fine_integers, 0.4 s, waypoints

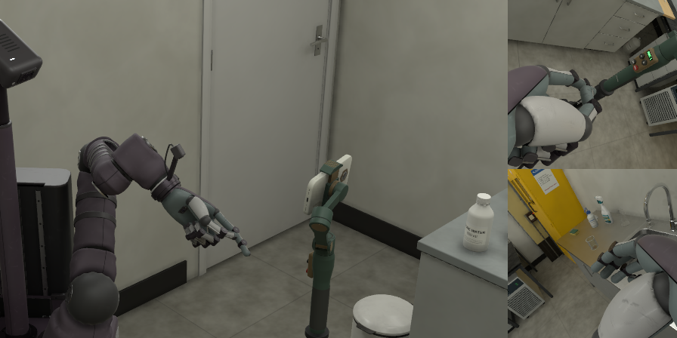R 400 -63 1467, 9 87 -49, 99 -13 -6, 114, tips 15 -24 137, 21 109 141, 4 109 141, -13 110 136, -28 111 118. L 212 458 1322, 85 32 -42, 50 -74 45, 0, tips 35 -89 106, 29 -117 140, 5 -32 67, -9 -29 61, -21 -30 56. Camera 1632 471 2157, -91 4 -42, 2 100 4
40045,-6294,146664,-17059,-14452,-9373,11420,1511,-2437,13742,2105,10921,14064,394,10946,14055,-1255,10998,13595,-2808,11107,11815,21175,45826,132193,23271,10947,16435,0,3488,-8892,10591,2950,-11730,13963,518,-3151,6730,-899,-2918,6139,-2129,-2996,5614

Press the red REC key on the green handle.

40137,-6254,146685,-17060,-14444,-9374,11420,1511,-2436,13742,2106,10920,14064,394,10946,14055,-1256,10998,13595,-2808,11107,11815,20686,44305,132164,23288,10916,16338,0,3476,-8906,10553,2974,-11781,14054,514,-3154,6716,-909,-2929,6154,-2127,-2999,5606
